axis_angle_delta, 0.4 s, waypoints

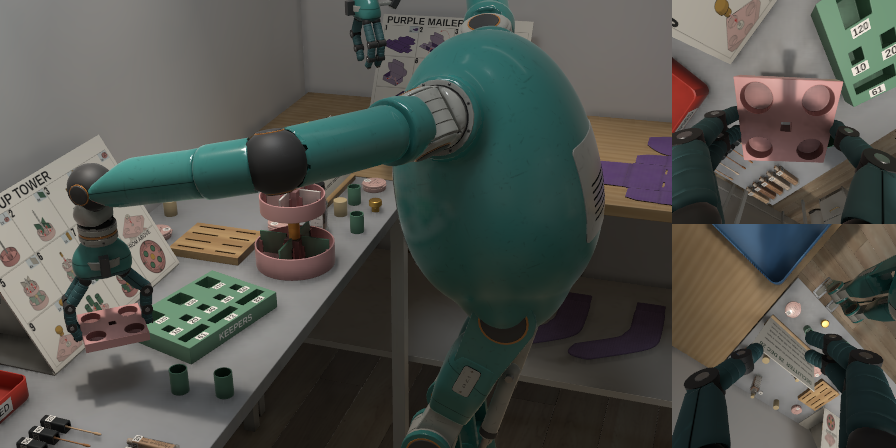R 338 -330 307, -1 0 -100, -72 69 1, 46, tips 0 -32 145, 12 31 147, -12 31 147. L 449 576 113, 0 1 -100, -74 -67 -1, 94, tips 0 58 145, 12 -53 146, -12 -53 146. Base. Camera -414 1702 914, 35 -84 -42, -93 -37 -4

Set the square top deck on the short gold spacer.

right position: 0.0 0.0 0.0; gripper: 4.7; thumb: 0.0 0.0 0.0; index: 0.0 0.0 0.0; middle: 0.0 0.0 0.0
left position: -3.0 -12.9 5.3; rotation: 0.06 -0.16 -0.99 8.2; gripper: 7.9; thumb: 0.0 -2.9 -0.1; index: 0.0 2.2 -0.1; middle: 0.0 2.3 -0.1
base: 0.0 0.0 0.0
